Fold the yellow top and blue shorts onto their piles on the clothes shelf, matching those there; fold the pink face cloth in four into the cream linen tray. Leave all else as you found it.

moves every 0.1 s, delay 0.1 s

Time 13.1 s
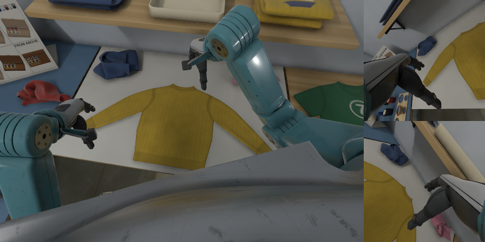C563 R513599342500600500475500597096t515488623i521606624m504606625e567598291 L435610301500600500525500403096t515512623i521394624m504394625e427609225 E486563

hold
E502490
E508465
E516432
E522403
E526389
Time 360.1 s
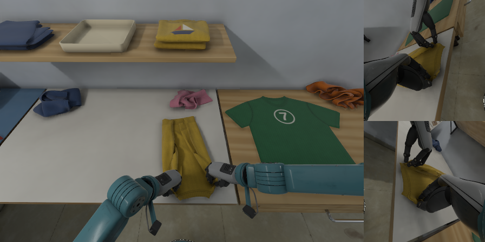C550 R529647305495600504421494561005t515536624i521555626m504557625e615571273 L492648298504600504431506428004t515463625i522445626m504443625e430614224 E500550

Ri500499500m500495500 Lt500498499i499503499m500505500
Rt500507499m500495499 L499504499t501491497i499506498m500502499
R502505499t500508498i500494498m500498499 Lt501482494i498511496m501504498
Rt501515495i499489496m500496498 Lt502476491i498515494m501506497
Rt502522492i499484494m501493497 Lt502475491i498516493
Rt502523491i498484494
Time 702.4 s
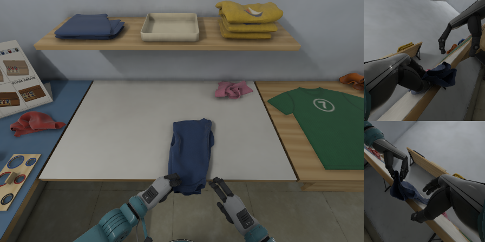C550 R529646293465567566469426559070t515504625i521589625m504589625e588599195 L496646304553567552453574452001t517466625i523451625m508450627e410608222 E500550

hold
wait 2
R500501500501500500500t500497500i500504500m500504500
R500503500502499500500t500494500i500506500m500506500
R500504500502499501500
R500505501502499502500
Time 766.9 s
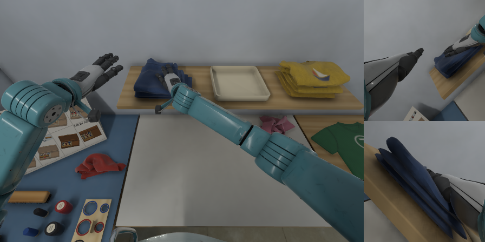C550 R488612385487587548479450584029t556604574i526643597m504653602e556584294 L444584352508587549485550415030t556396575i527357597m504347602e397595261 E500550

Rt498501500
Rt496501500
R502505501
Rt500499500
R501505501t503499500
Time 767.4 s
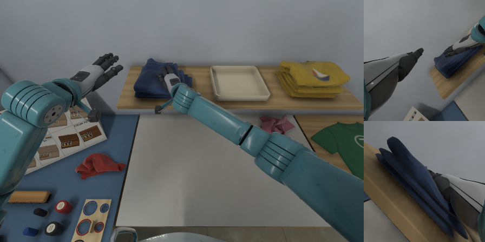C550 R488613385487587548479450584028t552605574i526643597m504653602e555584294 L444584352508587549485550415030t556396575i527357597m504347602e397595261 E500550

Rt504499500
Rt504499500
R500505501
hold
R501505501
hold
Rt500500501
hold
Rt500499500
R500500501500500500500t499500500
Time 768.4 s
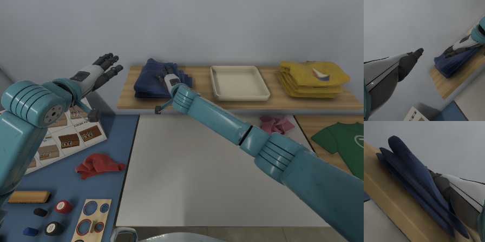C550 R488613385487587548479450584030t557603575i526643597m504653602e555584294 L444584352508586549485550415030t556396575i527357597m504347602e397595261 E500550

R501498501
R501495500501501499500
R501489500
R500482500501500499500
R500477500
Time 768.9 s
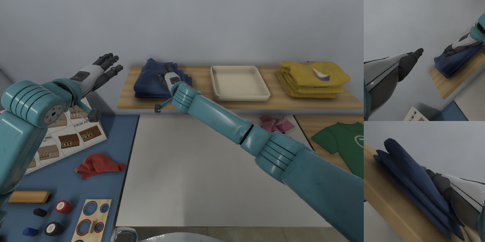C550 R488611385487587548479450584030t556603574i526643597m504653602e556583294 L444584352508587549485550415030t556396575i527357597m504347602e397595261 E500550

R500476500500500499500
R500477499
R501479498
R505482493
R509484487
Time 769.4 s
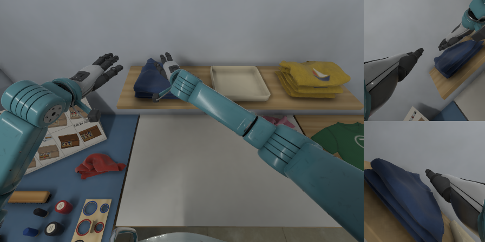C550 R488599384488587548479450584030t556603574i526643597m504653602e557580296 L444584352508587549485550415030t556396575i527357597m504347602e397595261 E500550

R513487480e521503498
R517487475
R520489471
R522491469
R523492469
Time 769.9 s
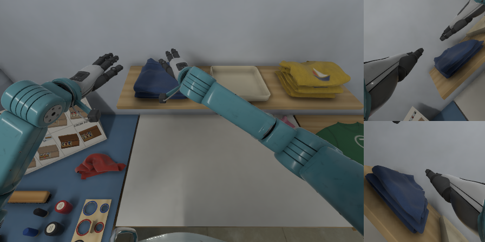C550 R496591374488586549479450584030t556603574i526643597m504653602e568582294 L444584352508587549485550415030t556396575i527357597m504347602e397595261 E500550

R523494469
R523495471
R523496474e525503489
R523498476e525501489
R522498478e524501488
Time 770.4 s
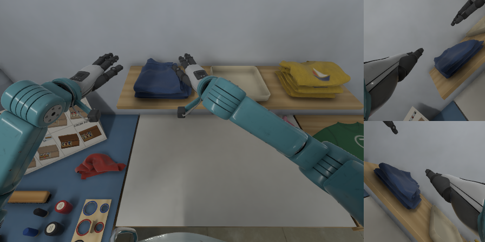C550 R506588359488586549479450584030t556603574i526643597m504653602e582586288 L444584352508587549485550415030t556396575i527357597m504347602e397595261 E500550

R523499478e523501487
R523498479e524500486
R522499481e523499486
R520499484e521498487
R518500486e518498487
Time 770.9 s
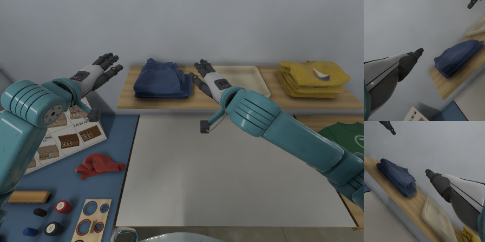C550 R519587347488586549479450584030t556603574i526643597m504653602e595586281 L444584352508587549485550415030t556396575i527357597m504347602e397595261 E500550

R515500489e515497489
R512500491e512497491
R509500493e509498494
Re505498497
hold
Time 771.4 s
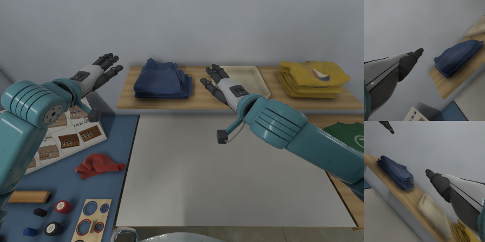C550 R527587341488587549479450584030t556603574i526643597m504653602e603585275 L444584352508587549485550415030t556396575i527357597m504347602e397595261 E500550

hold
R500500500
hold
Lt503502500i499502501
Lt517515509i498509510m500506506
Lt522543527i496521519m500517515
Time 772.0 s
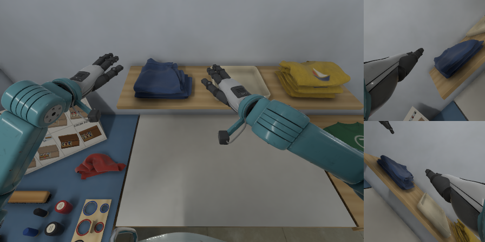C550 R527587341488587548479450584030t556603574i526643597m504653602e603585275 L444584352508587549485550415030t557397575i527357598m504347602e397595261 E500550

Lt503571542i496529522m500534520
Lt462587542i496528517m500534516
Lt441575523m500525508
Lt452544506m500514502
Lt476521497
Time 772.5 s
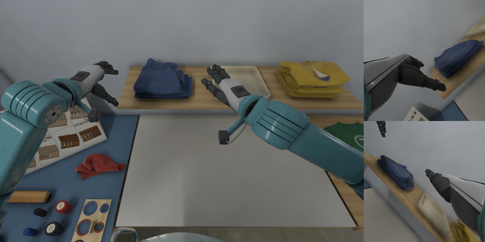C550 R527587341488587549479450584030t556603574i526643597m504653602e603585275 L444584352508587549485550415094t531499626i521393624m504389625e397595261 E500550

Lt491508497
Rt503499501i500499501
Rt518481511i498491510m500494506
Rt521453530i497478520m500483515 Lt499501500
Rt499425543i496469523m500466520
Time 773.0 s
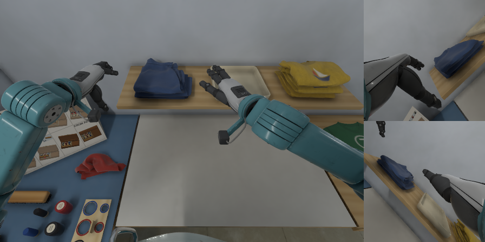C550 R527587341488587548479450584035t567593581i525638603m504650606e603585275 L444584352508587549485550415096t516512623i521394624m504393625e397595261 E500550

Rt456411539i497477514m500464516
Rt445429521i498483508
Ri499493503m500486503
Rt483481497m500494501
Rt489493498
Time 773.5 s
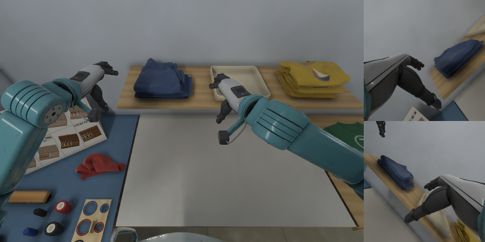C550 R527587341488587548479450584096t524492625i521604625m505608625e603585275 L444584352508587549485550415096t515512623i521394624m504393625e397595261 E500550

R502502499500501500500t493506500i500494501m500493500 L500502497499501500500t500495501i500505501m500506500
R506505496499501499500t495512501i500488501m500488500 L501505492498502500500t500489501i500511501m500512500
R512509492497501499500t498513501i500488501m500489500 L502509485497504501500t500487501i500512501m500513500
R517513489495501499500i500489500m499489500 L503513479496506501500t500487500i500512500m500513500
R522517487494502499500t500505500i500489500m499489500 L504516475494507501500t500488500i500512500m500513500
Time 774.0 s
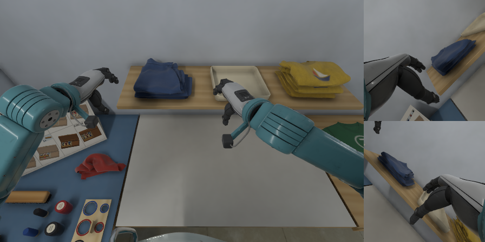C550 R531590339490588546479453586079t515500625i521593626m505595626e605585273 L445587348510588546481547414079t515500624i521406625m504406625e396595259 E500550

R525519488494502499500i500490499m500488499 L505519474493508502500t500487500i500511500m500512500
R527520491493502499500t500502498i500490500m500488500 L505521475493509502500t500487500i500512500m500512500
R528519496494501499500t500507499i500488500m500488500 L505521477494509502500t500489500i500512500m500512500
R529519499494501499500t500511500i500490500m500488500 L505521479494508502500t500490500i500510500m500510500
R530519500495502499500t500512500m500495500 L505521481495507502500t500496500i500504500m500501500
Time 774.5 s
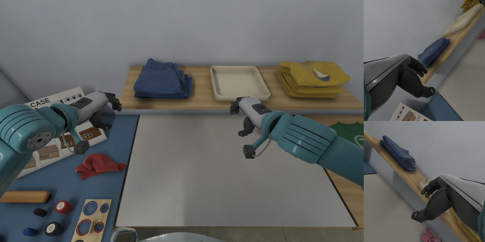C550 R544600334492593537481463591052t515509624i521575626m504576625e616581263 L448597334513593535467537413041t515482624i521425626m504426625e389593249 E500550

R531519501495502499500t500511500m500496500 L506522483496506501500t500501500i500502500m500501500
R531519501496501499500t500501500i500498500m500499500e518479483 L506522484496506501500t500498500i500501500m500502500
R531518500496501499500t501507499i500493499m500495499 L506521486496506502500t500492499i500506499
R529516500496501499500t500503500i500499500m500499500 L506520489496506502500t500498500i500501500m500501500
R524513501497501499500t500507499i500498499m500498499 L505517492497505501500
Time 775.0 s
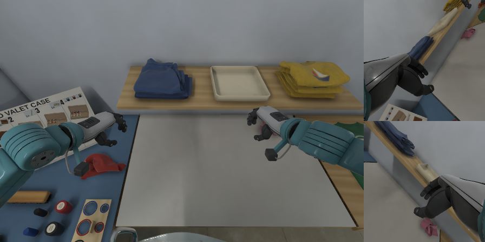C550 R560610334495596529483471594032t516521624i521567625m504569625e626571253 L451609326513596526456529415030t515475624i521432625m504429625e386592242 E500550

R518510501498501499500t501513497i500494498m500497499 L504512495497503501500t500502500
R511506500498501500500t500501500i500503500m500501500 L502507497498502501500
R505503500i500505501 L501503499
Rm500503501 Lm500501500
R500500500
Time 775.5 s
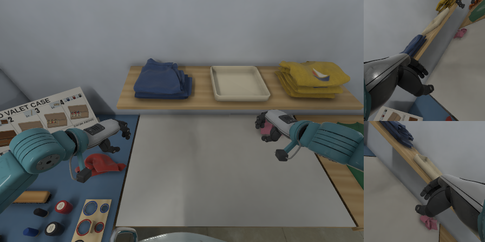C550 R567613334496597526484474595029t515525624i521569625m504569625e629567250 L452613323513597522452526416032t515476624i521430625m504429625e386592241 E500550

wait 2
B500495500
B500485500
B499474500
B499465501
B499456501
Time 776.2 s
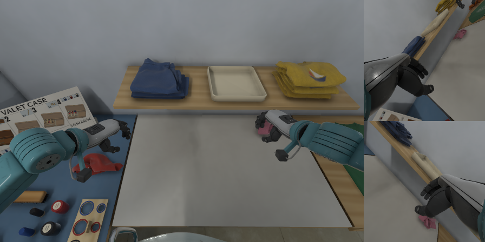C550 R568613334496597526484474595031t515524624i521570625m504570625e630567250 L452614323513597522452526416032t515476624i521430625m504430625e387592241 E500550

B499449501
B498443500
B498438500
B498435501
B498434501
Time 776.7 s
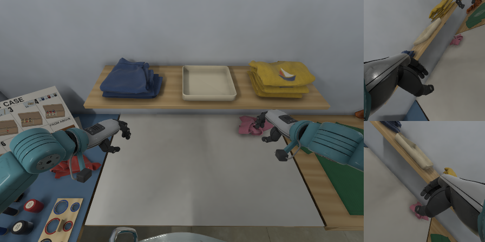C550 R567613334496597526484474595031t515524624i521570625m504570625e629567250 L452613323513597522452526416032t515476624i521430625m504430625e386592241 E500550

B498434501
B498436501
B499440501
B499445501
B499451500
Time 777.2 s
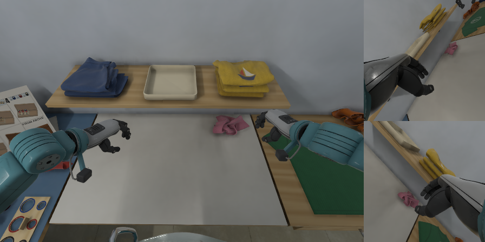C550 R567613334496597526484474595031t515524624i521570625m504570625e628567250 L452613323513597522452526416032t515476624i521430625m504430625e386592241 E500550

B499459500
B499468500
B499478501
B499488501
hold
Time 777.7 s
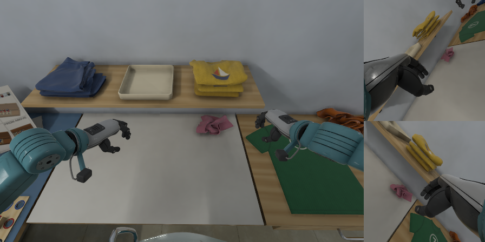C550 R567614334495597526484474595031t515524624i521570625m504570625e628567250 L452613323513597522452526416032t515476624i521430625m504430625e385592241 E500550

hold
hold
hold
hold
hold
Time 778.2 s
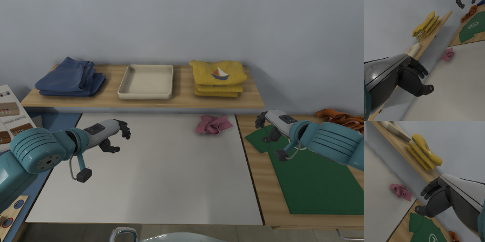C550 R567613334496597526484474595031t515524624i521570625m504570625e629567250 L452613323513597522452526416032t515476624i521430625m504430625e386592241 E500550

hold
hold
R500503500 L500503500
R500509500e499513498 L500508500e498506501
R500515500e498522498 L500515500e497513502
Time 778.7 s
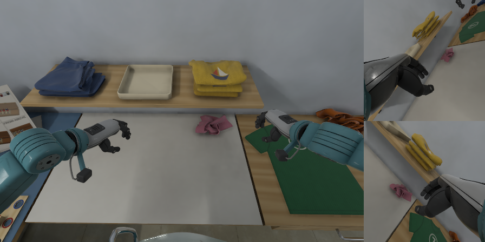C550 R567614334496597526484474595031t515524624i521570625m504570625e629567250 L452614323513597522452526416032t515476624i521430625m504430625e386592241 E500550

R500521500e498528498 L500521500e497518502
R500525501e498529498 L500525501e498520500
R500527500e498529498 L500527500e499521500
R500525500e498528498 L500526500e499521500
R500521500e499525499 L500521500e498520501
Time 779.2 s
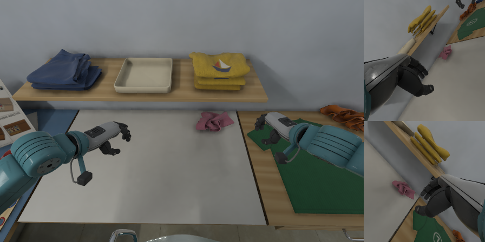C550 R567615332496597526484474595031t515524624i521570625m504570625e627570247 L452615322513597522452526416032t515476624i521430625m504430625e385591240 E500550

R500521500e500523500 L500520500e498520502
R500523500e500524500 L500523500e498521501
R500523500e499526500 L500524500e498521501
R500522500e499525500 L500522500e498521502
R500523500e499525500 L500522500e499521502
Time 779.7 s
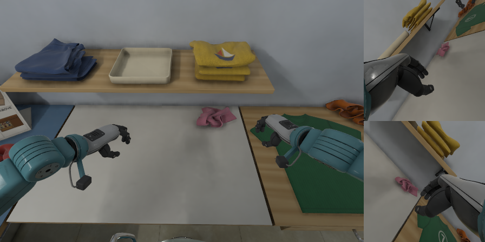C550 R567615330496597526484474595031t515524624i521570625m504570625e627572245 L452616320513597522452526416032t515476624i521430625m504430625e384590238 E500550

R500522500e500524500 L500521500e499521502
R500522500e499525499 L500522500e498521501
R500521500e499525499 L500522500e498520502
R500521500e499525499 L500521500e498520502
R500519500e500524500 L500519500e497519503
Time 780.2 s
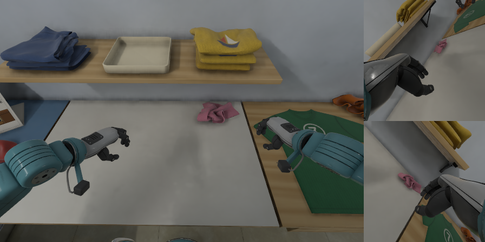C550 R567615328496597526484474595031t515524624i521570625m504570625e627574242 L452615318513597522452526416032t515476624i521430625m504430625e383590237 E500550

R500514500e501522501 L500514500e497518504
R500508500e499516499 L500508500e497511503
Re499508498
hold
R500501499
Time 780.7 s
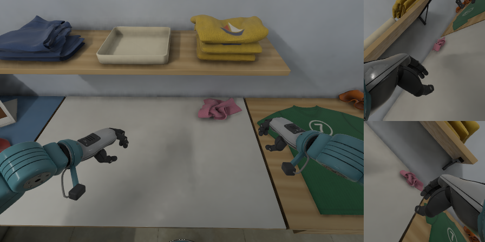C550 R567613325496597526484474595031t515524624i521570625m504570625e627574239 L452613315513597522452526416032t515476624i521430625m504430625e382588235 E500550

L500501500
hold
hold
B505496499
B512490498
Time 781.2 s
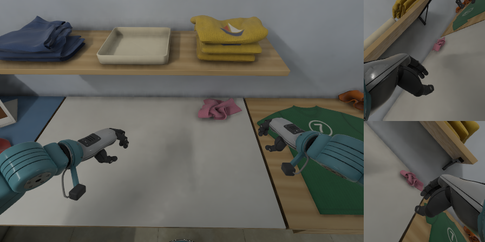C550 R567613325496597526484474595031t515524624i521570625m504570625e627574239 L452613315513597522452526416032t515476624i521430625m504430625e382588235 E500550

B515488498
B510492499
hold
hold
hold
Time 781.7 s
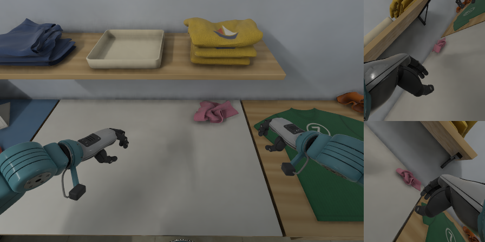C550 R567613325496597526484474595031t515524624i521570625m504570625e626574238 L452613315513597522452526416032t515476624i521430625m504430625e382588235 E500550

hold
hold
hold
R499502502
R499506506
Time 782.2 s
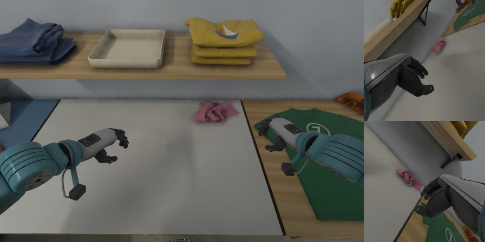C550 R567613325496597526484474595031t515524624i521570625m504570625e627574239 L452613315513597522452526416032t515476624i521430625m504430625e382588236 E500550

R499508510
R499509512
R499512514
R498513516
R498515519
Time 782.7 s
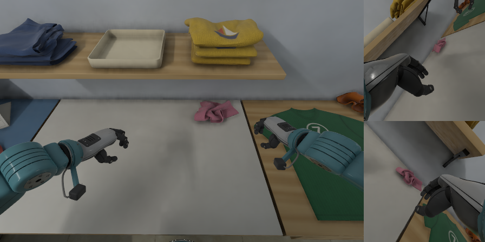C550 R567618331496597526484474595031t515524624i521570625m504570625e623579242 L452613315513597522452526416032t515476624i521430625m504430625e382588236 E500550

R498516522499500500500
R498516523
R498515524
R498514524
R498513525
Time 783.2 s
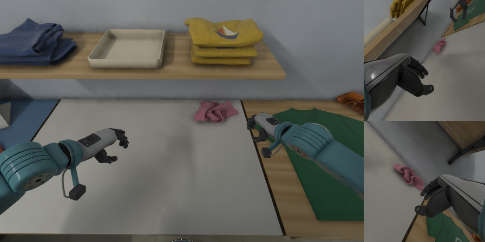C550 R566626343496597524484475595031t515524624i521570625m504570625e617586249 L452613315513597522452526416032t515476624i521430625m504430625e382588235 E500550

R498512526500500500500
R499510526
R499508526499500500500
R500506527
R500505528499500499500
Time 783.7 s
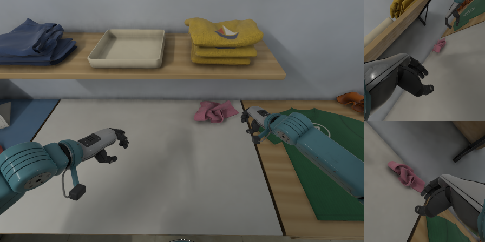C550 R565632357496597523483476596031t515524624i521570625m504570625e609590258 L452613315513597522452526416032t515476624i521430625m504430625e382588236 E500550

R500505529498500499500
R499504529498500500500
R500504530498500500500
R500504529
R500504529499500499500
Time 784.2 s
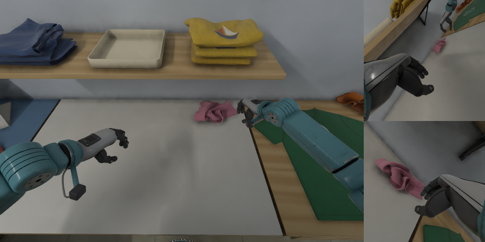C550 R565634372496598520483480597031t515524624i521570625m504570625e601589271 L452613315513597522452526416032t515476624i521430625m504430625e382588236 E500550

R500505527498500499500
R500506525498500500500
R500508522498500500500
R500509519498500499500
R500510515497500499500
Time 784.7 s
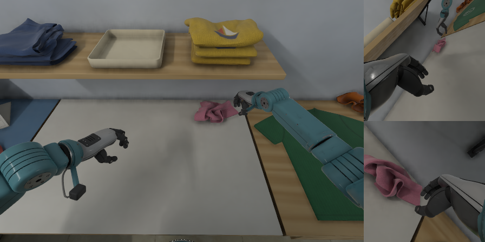C550 R565638385497599516483484597031t515524624i521570625m504570625e590584284 L452613315513597522452526416032t515476624i521430625m504430625e382588235 E500550

R500510513
R500509510499501499500
R500507507499501499500
R500504504499500500500
hold
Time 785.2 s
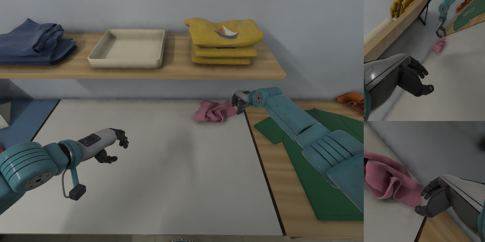C550 R565642390498599512483487598031t515524624i521570625m504570625e581580291 L452613315513597522452526416032t515476624i521430625m504430625e382588235 E500550

hold
hold
R500502500
R499504500
R499505500
R499506500
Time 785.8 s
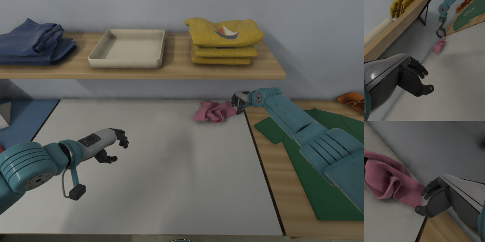C550 R565643390498599512483488598031t515524624i521570625m504570625e579579292 L452613315513597522452526416032t515476624i521430625m504430625e382588235 E500550

R498507500
R498507500
R499505500
R499504500
hold
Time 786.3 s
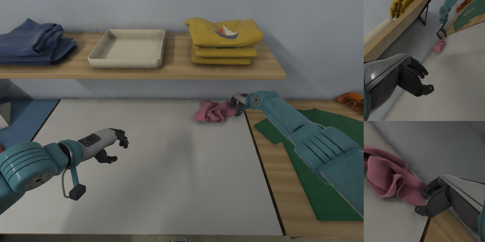C550 R564646390498599512483488598031t515524624i521570625m504570625e576579293 L452613315513597522452526416032t515476624i521430625m504430625e382588235 E500550

R500501500
hold
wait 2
R500501500
R500502500
R500503501
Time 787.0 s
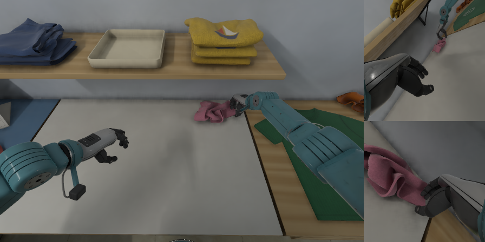C550 R564647390498599512483488598031t515524624i521570625m504570625e576579293 L452613315513597522452526416032t515476624i521430625m504430625e382588235 E500550

R500503501
R499503500
hold
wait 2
R500504499t500499501
hold
